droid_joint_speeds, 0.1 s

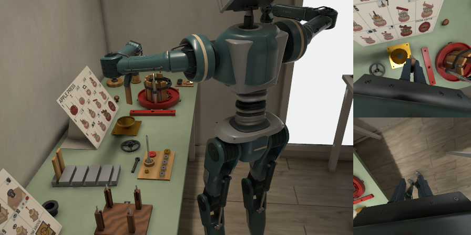R joints 107 73 -102 105 -84 93 68, 422 -378 330, 0 -1 -100, -59 -81 1, 34. L joints 80 67 -88 103 -113 78 74, 496 385 238, 26 18 -95, 58 -81 1, 9. Torso joints 497. Base. Camera -1088 759 973, 80 -32 -51, -39 -92 -4

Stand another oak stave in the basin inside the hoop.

[0.00, 0.00, 0.00, 0.00, 0.00, 0.00, 0.00, 0.69, 0.03, -0.28, 0.07, 0.39, -0.01, 0.08, -0.32, 1.00, 0.000, 0.000, 0.000, 0.00]
